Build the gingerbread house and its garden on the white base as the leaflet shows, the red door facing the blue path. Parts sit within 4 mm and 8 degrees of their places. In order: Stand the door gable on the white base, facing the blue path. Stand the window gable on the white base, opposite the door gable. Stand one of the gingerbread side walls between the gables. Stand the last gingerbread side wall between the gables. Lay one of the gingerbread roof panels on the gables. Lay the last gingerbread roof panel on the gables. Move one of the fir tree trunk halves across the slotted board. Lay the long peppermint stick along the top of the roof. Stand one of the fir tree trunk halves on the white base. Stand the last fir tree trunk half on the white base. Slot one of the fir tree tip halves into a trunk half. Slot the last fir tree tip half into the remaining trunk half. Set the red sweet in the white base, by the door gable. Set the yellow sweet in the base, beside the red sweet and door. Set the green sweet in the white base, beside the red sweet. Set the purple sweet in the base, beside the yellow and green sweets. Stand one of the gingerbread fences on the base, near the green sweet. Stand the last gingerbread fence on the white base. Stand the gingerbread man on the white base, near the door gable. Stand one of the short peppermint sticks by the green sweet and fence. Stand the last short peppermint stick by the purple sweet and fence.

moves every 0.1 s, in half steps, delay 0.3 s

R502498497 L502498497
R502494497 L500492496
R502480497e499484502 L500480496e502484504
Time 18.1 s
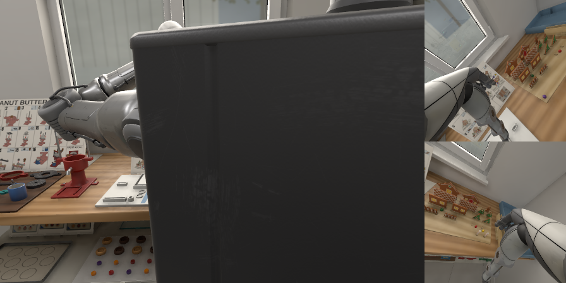C516 R597523423500600500537500593104t509490633i525612635m507613635r489613631e663491360 L485526464500600500463500407104t509510633i525388635m506387635r489387631e408522405

R502464497e499468502 L499462497e502468504
R500450496e499458502 L502448497e504456505
R500450496e499458502 L502448497e506456506
R501452498e499458502 L502450497e504456505
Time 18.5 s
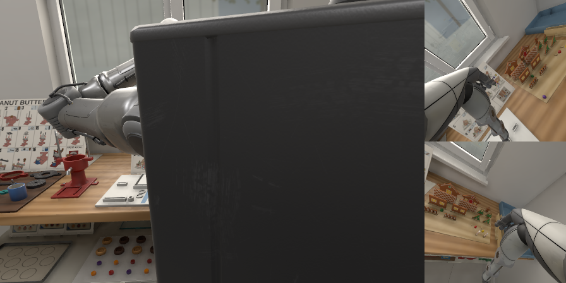C516 R598519424500600500537500593104t509490633i525612635m507613635r489613631e663487360 L484522464500600500463500407104t509510633i525388635m506387635r489387631e408518405

R501456498e499460502 L499458497e502460504
R502460497e499462502 L499460497e503464502
R500462496e502464501 L500462496e502464501
R500472496e502470501 L502470497e500468500
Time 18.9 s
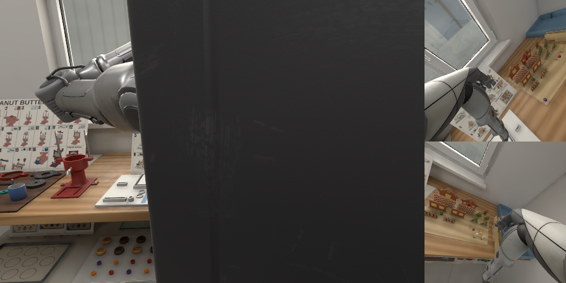C516 R597509423500600500537500593104t509490633i525612635m507613635r489613631e663477360 L485512464500600500463500407104t509510633i525388635m506387635r489387631e408508406

hold
hold
hold
R501496498
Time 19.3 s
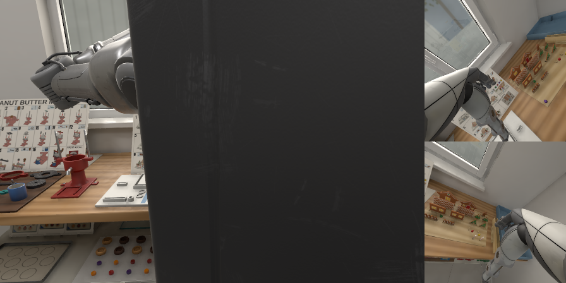C516 R597503423500600500537500593104t509490633i525612635m507613635r489613631e663471360 L485506464500600500463500407104t509510633i525388635m506387635r489387631e408502405

hold
B501499501
B504495505
B510488514
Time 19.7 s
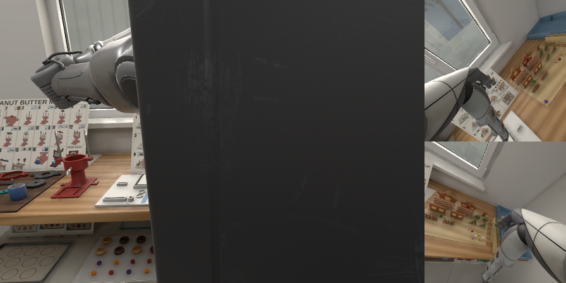C516 R597503424500600500537500593104t509490633i525612635m507613635r489613631e663471360 L485507465500600500463500407104t509510633i525388635m506387635r489387631e408502405

B516479524
B523471532
B529464539
B535458547
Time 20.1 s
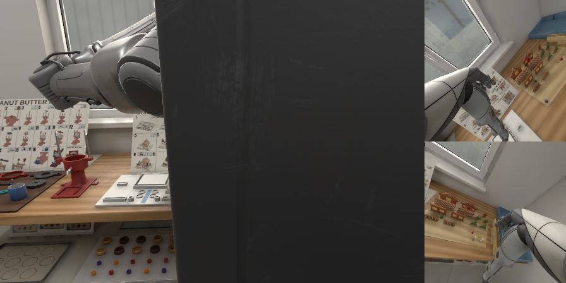C516 R597503428500600500533500594104t509490633i525612635m507613635r489613631e667471367 L483506464500600500467500406104t509510633i525388635m506387635r489387631e410502402

B539454553
B542451556
B543449558
B544448559
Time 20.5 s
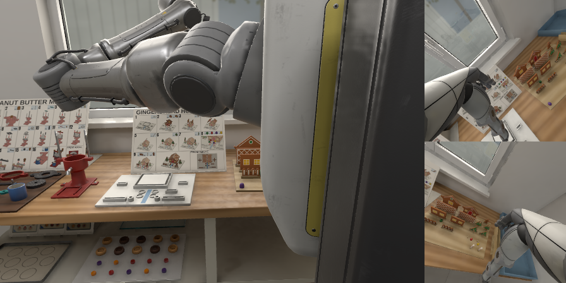C516 R602503441500600500522500598104t509490633i525612635m507613635r489613631e676471384 L484506464500600500478500402104t509510633i525388635m506387635r489387631e416502396

B544449559
B541451556
B538455551
B534459546
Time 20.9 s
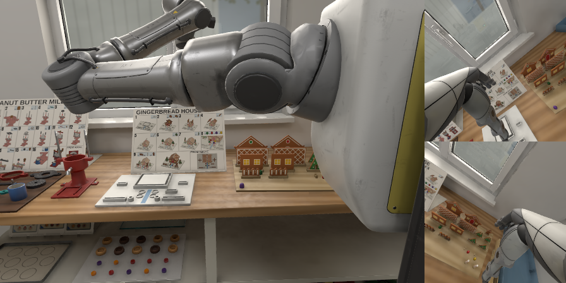C516 R603503462500600500505500600104t509490633i525612635m507613635r489613631e685471419 L483506464500600500495500400104t509510633i525388635m506387635r489387631e428502385

B529465540
B522472531
B516480522
B509488513
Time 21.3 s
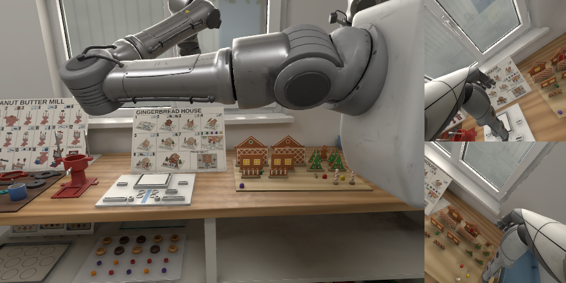C516 R602503480500600500490500599104t509490633i525612635m507613635r489613631e689471451 L483506465500600500510500401104t509510633i525388635m506387635r489387631e440502377

hold
hold
hold
hold
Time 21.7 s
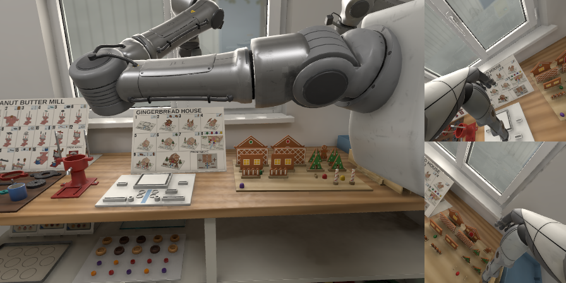C516 R601503487500600500484500599104t509490633i525612635m507613635r489613631e689471466 L483506465500600500516500401104t509510633i525388635m506387635r489387631e446502374

hold
hold
hold
hold
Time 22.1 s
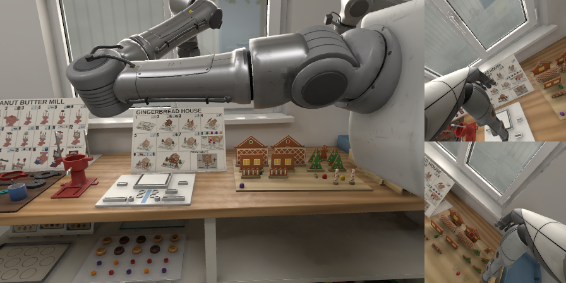C516 R600503486500600500484500599104t509490633i525612635m507613635r489613631e689471466 L482506464500600500516500401104t509510633i525388635m506387635r489387631e446502374

hold
hold
hold
Lr500505501
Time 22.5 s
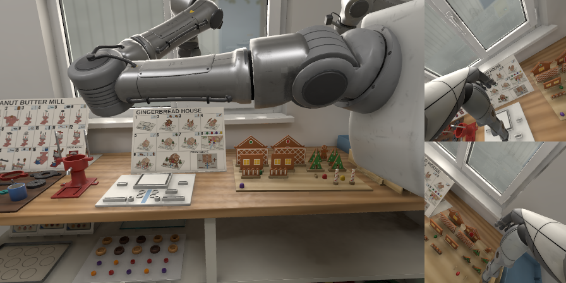C516 R600503487500600500484500599104t509490633i525612635m507613635r489613631e689471466 L482506464500600500516500401104t509510633i525388635m506387635r489387631e446502374

Lr499529498
Li501500500r499563474
Lr501562447
Lr505535447
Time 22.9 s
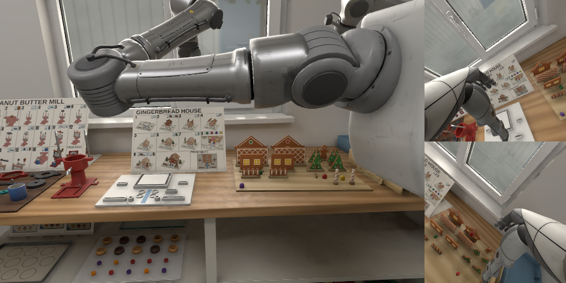C516 R600503487500600500484500599104t509490633i525612635m507613635r489613631e689471466 L482506464500600500516500401104t509510633i525388635m506387635r489390632e446502374

Lr503509469
Lr499501488
Lr500501494
R500488496502500504500 L507496500t501495501i500503501m500503500
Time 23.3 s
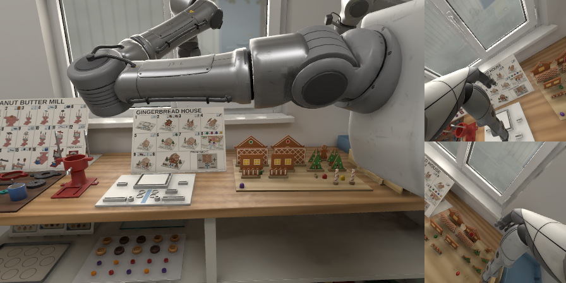C516 R600503487500600500484500599104t509490633i525612635m507613635r489613631e689471466 L482506464500600500516500401104t509510633i526388635m506387635r490456579e446502374

R495458492506498510500 L518492506t501492501i500507501m500506500
R490428489508496518500 L533496515500502500500t502490500i500510500m500509500
R488406486511494525500 L554510530502504501500t502490500i500510500m500511500
R490400482512494526500 L573526541502504501500t502490500i500509499m500511500
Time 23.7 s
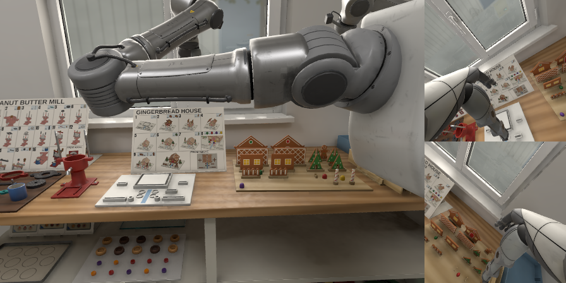C516 R599501486498600501484499599104t509490633i525612635m507613635r489613631e689471465 L483506465500600500516500401102t509507634i526389635m506389635r490457571e446502375

R494404483512494526500 L582536546503504499500t502490500i500509500m500511500
R499418483512494523500 L584540547503506499500t502489500i500510500m500511500
R500438484508496518500 L584542547503506499500t502489500i500511500m500511500
R503456488505498512500 L584544547503506499500t502490500i500511500m500511500
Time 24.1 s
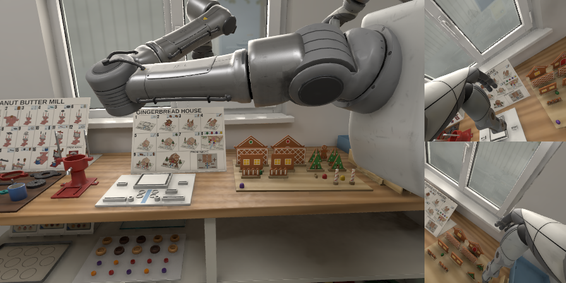C516 R596482484481598509481488597104t509490633i525612635m507613635r489613631e692465463 L495510472500600500514500401076t511495634i526402635m506402635r490457571e449504385

R502478492 L583544549503506499500t502491500i500511500m500511500
R502494497 L583544549t501491500i500511500m500511500
L584544547503504499500t501491500i500505500m500507500
L584546547503506499500t500497500i500505500m500505500
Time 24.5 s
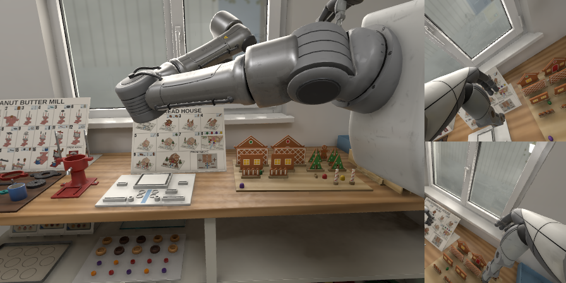C516 R595470482470594513480481596104t509490633i525612635m507613635r489613631e695461460 L512519483500600501509501400050t513482634i526416636m506416635r490457571e456511402

L584544547504506500500t500498500i500504500m500504500
L584544547504504500500i500502500m500501500
L582544546503504499500t501488497i499506498m500506498r500499499
L581546548503506499500t500499500i500501500m501501500r499500500
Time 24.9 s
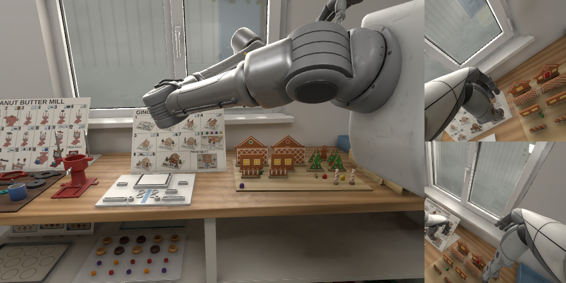C516 R595470482470594513480481596104t509490633i525612635m507613635r489613631e695461460 L530530495500600502506502400033t515474634i526424636m506425635r490457571e468519417

L581546548503506499500t500497500i500503500m500502500
L581546548503504499500t500490498i500506499m500505499r500500498
L581544548503504499500t500502500i500499500m500499500r500500501
L579544547504506500500t499504501
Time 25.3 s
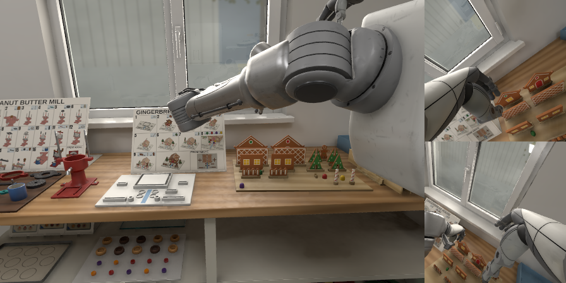C516 R595470482470594513480481596104t509490633i525612635m507613635r489613631e695461460 L548539506500600503502503400023t516469633i525429635m507429635r489457571e481525428

L578546549504506500500
L576546548503504499500
L575548547503504499500
L567548540504504498500e562510521
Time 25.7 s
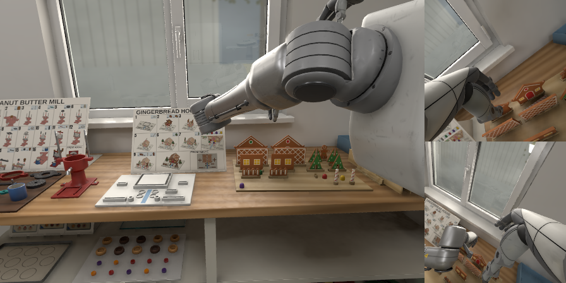C516 R595470482470594513480481596104t509490633i525612635m507613635r489613631e695461460 L565549517499600504498504400025t515470634i525428635m507429635r489457571e496529437

L551546532
L532540521503502499500
L513532510
L499524502
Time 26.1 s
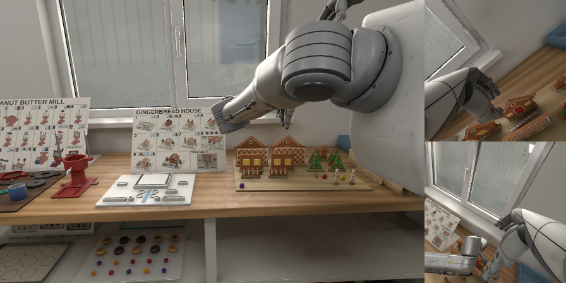C516 R596470482470594513480481596104t509490633i525612635m507613635r489613631e695461460 L582561527500600504495504400028t515472634i525427635m507428635r489457572e514532444

L494514499
hold
L498500496
hold
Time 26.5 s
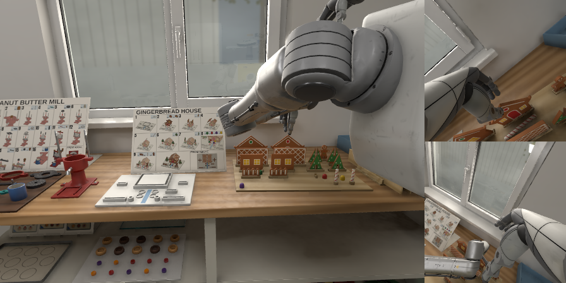C516 R595470482470594513480481596104t509490633i525612635m507613635r489613631e695461460 L584567529500600505494505400028t515472634i525427635m507428635r489457572e516535443

hold
L498498499
hold
hold
R497496493 L498496496
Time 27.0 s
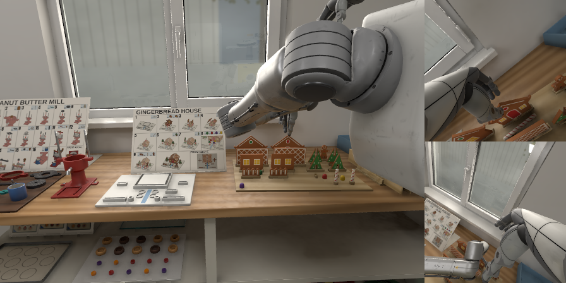C516 R596470482470594513480481596104t509490633i525612635m507613635r489613631e695461460 L584567529500600505494505400028t515472634i525427635m507428635r489457572e516535443

L498494496
hold
hold
L499498497
L499500497t500498500
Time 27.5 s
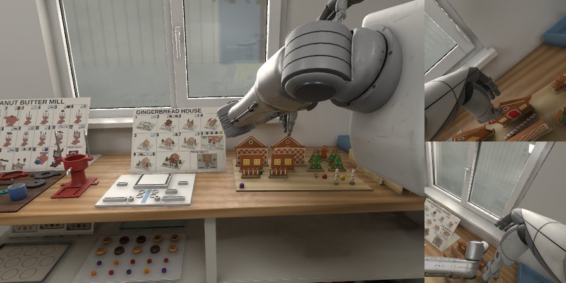C516 R595469481470594513480481596104t509490633i525612635m507613635r489613631e695461460 L584566529500600505494505400028t515472634i525427635m507428635r489457572e516535443

L499514497t501495500i500504500m500504500
L498532499t501494500
L498536499t501495500i500504500m500504500
L498530499t501496500i500504500m500504500
L499516497t501496500i500504500m500504500
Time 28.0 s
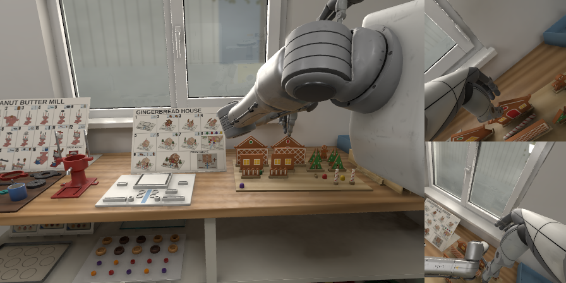C516 R595469481470594513480481596104t509490633i525612635m507613635r489613631e695461460 L584569529500600505494505400023t515469634i525429635m507430635r489457572e516535443

Lt501496500i500504500m500504500
Lt501496500i500505500m500504500
Lt501496500i500505500m500504500
Lt501496500i500505500m500504500
